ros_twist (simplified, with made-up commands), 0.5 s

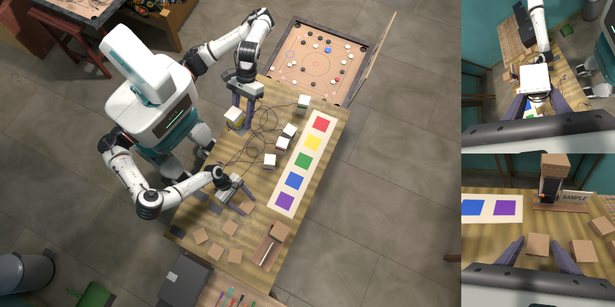R 559 -57 22, 65 1 -76, 2 -100 0, 74. L 395 123 388, 26 -50 -83, -95 0 -30, 52. Base. Camera 719 -214 1416, -26 20 -95, 77 64 -7

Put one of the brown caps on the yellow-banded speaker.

right_twist: {linear: {x: 0.000, y: 0.000, z: 0.000}, angular: {x: 0.00, y: 0.00, z: 0.00}}
right_gripper: {position: 0.068}
left_twist: {linear: {x: 0.000, y: 0.000, z: 0.000}, angular: {x: 0.00, y: 0.00, z: 0.00}}
left_gripper: {position: 0.042}
cmd_vel: {linear: {x: 0.000, y: 0.000}, angular: {z: 0.000}}
